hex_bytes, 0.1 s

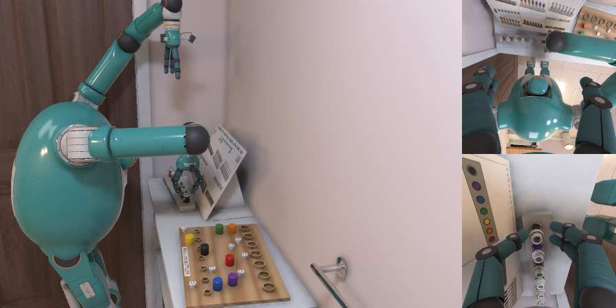R -154 638 1460, -6 100 -2, -94 -6 -34, 32, tips 0 -25 146, 12 24 147, -12 24 147. L -203 195 1502, 0 100 0, 33 0 -94, 126, tips 0 75 145, 12 -74 147, -12 -74 147. Base. Camera 723, 1 32 95, 100 -3 0

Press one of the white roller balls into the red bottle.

9598787EF800800800CE180082F7F38007D77F38007E37F3800800800800800800000800800800800800800800800800800800800
